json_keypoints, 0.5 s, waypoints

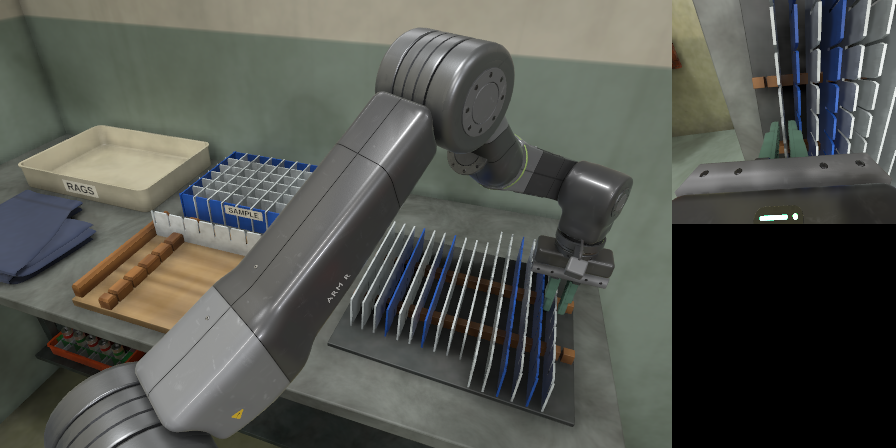R 594 -397 70, 0 0 -100, 4 100 0, 12. Base. Camera -76 -238 630, 78 29 -56, 35 -94 0
{"arm": {"points": [594.2, -397.6, 189.9, 592.9, -413.5, 69.9, 594.4, -381.1, 70.0]}, "base": [0.0, 0.0, 0.000]}

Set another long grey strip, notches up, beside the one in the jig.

{"arm": {"points": [594.0, -397.7, 181.3, 593.2, -407.7, 61.3, 594.1, -387.4, 61.3]}, "base": [-0.1, 0.1, 0.000]}
